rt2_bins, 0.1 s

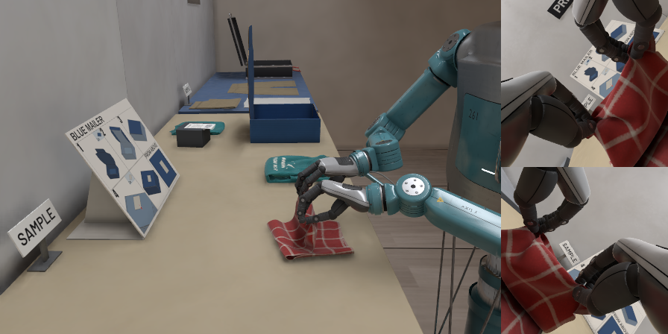R 537 -45 92, 68 -10 -73, 72 29 63, 0, tips 17 45 121, 21 58 125, 4 57 125. L 559 70 85, 68 -10 -72, -64 39 -66, 0, tips 17 -44 122, 16 -58 125, 4 -53 124. Base. Camera 750 882 503, -8 -94 -34, -100 9 -2

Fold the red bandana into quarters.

0 135 128 131 129 130 126 255 128 128 128 128 128 128 128 128 128 136 129 131 129 131 128 255 128 128 128 128 128 128 128 128 128 128 128 128
